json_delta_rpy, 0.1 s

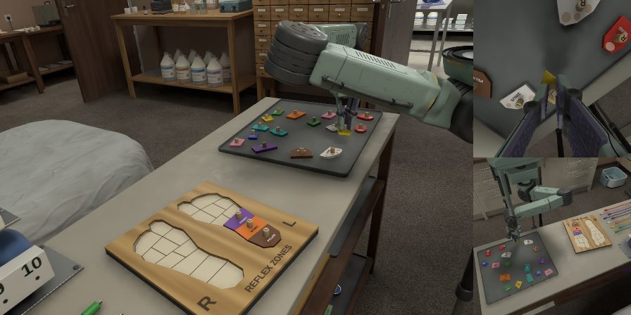R 499 -209 76, 0 -1 -100, -74 -67 0, 10. Base. Camera 313 778 503, 43 -77 -47, -89 -46 -7

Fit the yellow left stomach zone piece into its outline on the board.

{"arm": {"position": {"x": 7.3, "y": 21.6, "z": 3.3}, "rotation": {"roll": 0.0, "pitch": 0.1, "yaw": 3.5}, "grip": 0.00}}
